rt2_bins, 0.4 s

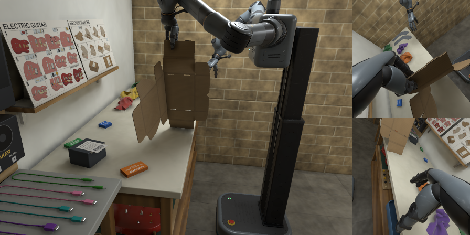R 335 -435 1053, 3 5 -100, 64 76 6, 96, tips 17 -13 122, 29 106 124, 6 107 124, -18 107 121. L 517 208 1329, 1 11 -99, 0 99 11, 0, tips 17 -37 124, 24 -50 125, 6 -52 124, -13 -51 121. Base. Camera 333 1446 1465, 12 -92 -37, -99 -14 2

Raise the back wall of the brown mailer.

0 128 128 128 128 128 128 0 128 128 128 128 128 128 128 128 128 128 128 128 128 88 119 147 128 128 255 129 128 128 128 128 128 128 129 127 128 127 128 128 128 128
